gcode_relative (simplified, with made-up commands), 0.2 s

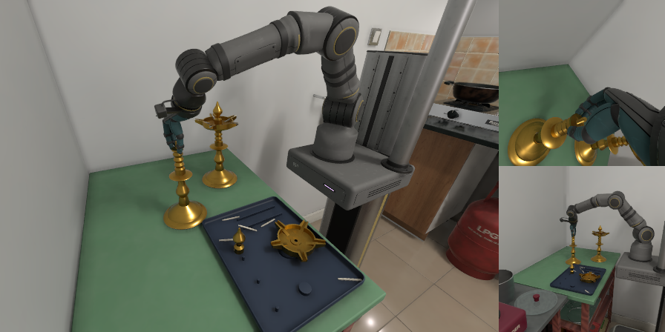R 566 -69 225, 0 1 -100, 23 -97 -1, 22, tips 14 22 105, 18 56 105, 3 57 106. Base. Camera 664 483 467, -44 -76 -48, -88 48 4

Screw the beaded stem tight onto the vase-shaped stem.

G91 G1 X-0.3 Y-0.4 Z-0.8 A0.2 B0.0 C-21.4 S7.2
